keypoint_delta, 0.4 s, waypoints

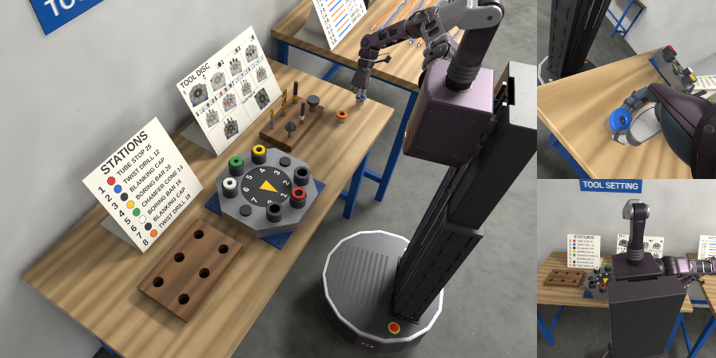R 376 1165 1320, 0 100 0, -33 0 -94, 34, tips 13 14 105, 20 60 105, 6 61 105, -8 34 51, -18 33 47. Base. Camera 1997, 1 79 61, 100 -1 0

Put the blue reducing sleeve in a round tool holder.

R496417493494500487506500514t502528492i498486497m499485495r500500497l500501497 B500500500
